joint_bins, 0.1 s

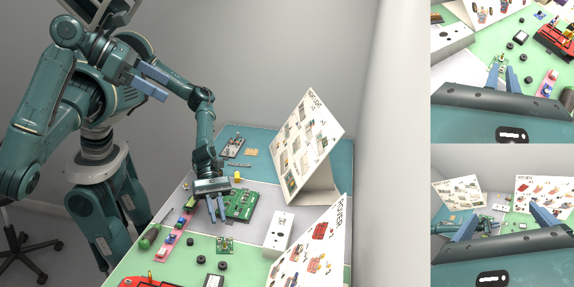R joints -22 75 89 133 -79 95 23, 307 -383 486, 83 13 -55, 17 -98 2, 110. L joints 60 -5 -100 74 -149 23 38, 414 -272 60, 27 -80 -54, -94 -33 1, 17. Torso joints 481. Base. Camera 487 -1135 732, -8 89 -45, 100 9 -1

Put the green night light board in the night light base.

128 128 128 128 128 128 128 255 128 125 127 124 130 127 127 39 128 128 128 128
